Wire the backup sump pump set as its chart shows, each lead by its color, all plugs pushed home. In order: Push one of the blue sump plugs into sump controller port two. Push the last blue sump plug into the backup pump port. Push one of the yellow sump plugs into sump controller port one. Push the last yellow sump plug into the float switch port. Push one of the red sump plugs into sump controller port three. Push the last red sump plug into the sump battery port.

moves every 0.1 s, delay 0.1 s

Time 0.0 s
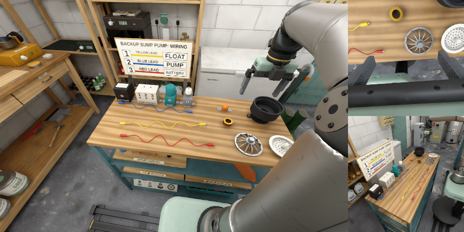C547 R580578351500600500599500487110e547518267

hold
B500504500
B500513500
B500526500
B500539500
B500550499
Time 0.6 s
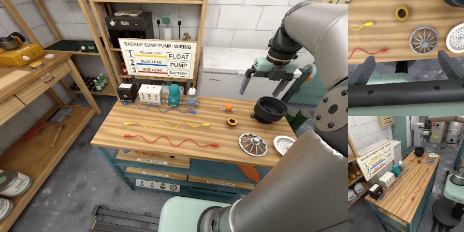C547 R580578351500600500599500487110e549518267

B501557499
B501561499
B500562500
B500560500
B500555499
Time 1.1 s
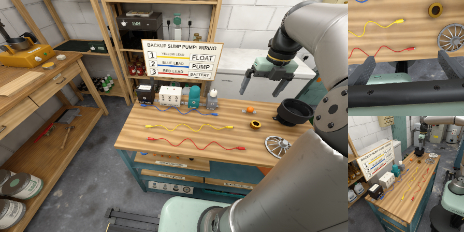C547 R580577351500600500599500487110e550518267

B500547499
B500538500
B500526500
B500513500
hold
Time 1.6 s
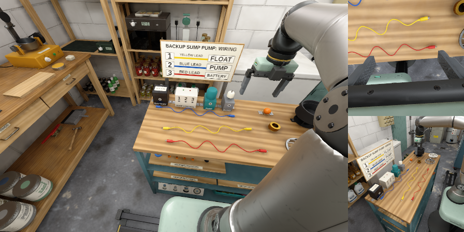C547 R580577351500600500599500487110e548518267

hold
hold
hold
hold
R488505505501495499489
R475511511502490498479
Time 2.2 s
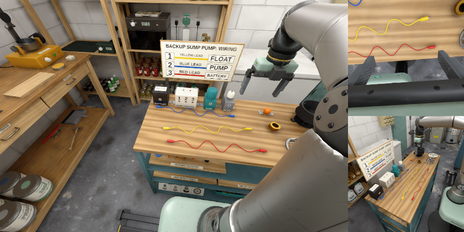C547 R580578351500600500599500487110e547518267

R463515516502485497500
R456518518503482496489
R452520520503481495500
R451519521503481496489
R452520521503481496500
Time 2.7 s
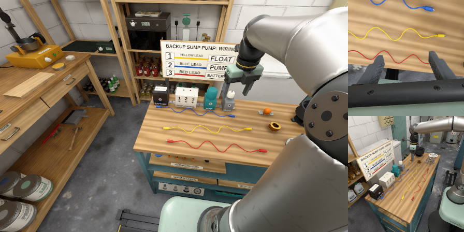C547 R560586360506600505599493516078e544518268

R451520521504480496490
R451520521504480496500
R451520521503480496489
R451520521503481496500
R451520521504481496489
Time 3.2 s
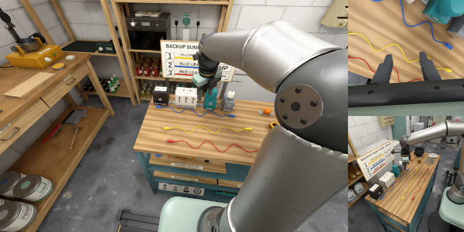C547 R533597371510599514585484550046e541520276

R451520521504480496500
R450520521503480496493
R450520521503481496500
R451520520504481496500
R452522520504480496500
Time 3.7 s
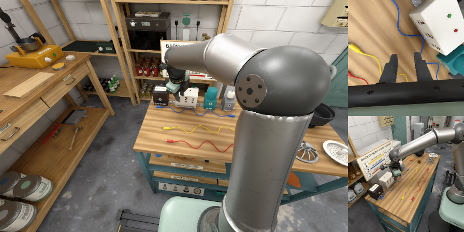C547 R505608383511597523560475576028e534525290

R453525520503480496500
R456529519503481496500
R462531516504482497500
R472527512503486498500
R483519508502491498500
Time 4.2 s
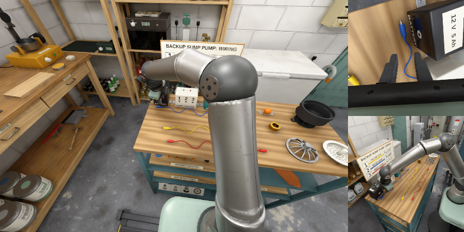C547 R481623393508594533526466590028e525535305

R492510503501495499500
R498503501
hold
hold
hold
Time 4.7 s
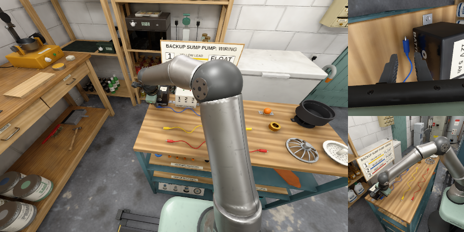C547 R476628395507593535517464592028e522538309

hold
hold
R501500500
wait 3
R501508503500500500490
R502517507499499500500
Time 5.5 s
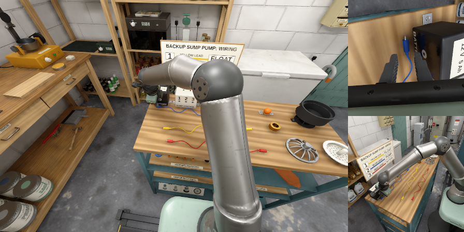C547 R476628395507593535517464592028e522538308

R502523509
R502523509
R501519507
R501513505
R500507503
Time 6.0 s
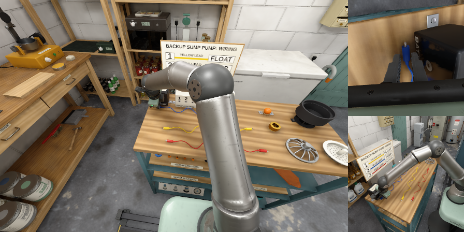C547 R477639399506594534517465592018e521543314

hold
R500501500
R500501500499500500482
hold
hold
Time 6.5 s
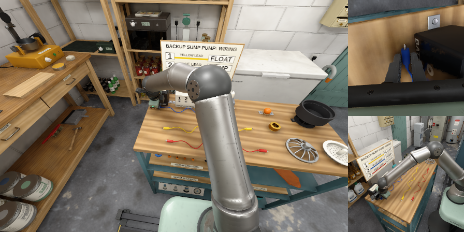C547 R477641400506594534517465592016e521544316

hold
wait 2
R499488494500506501500
R499476487498512503500
R499469481497520505500
R503469481496526505500
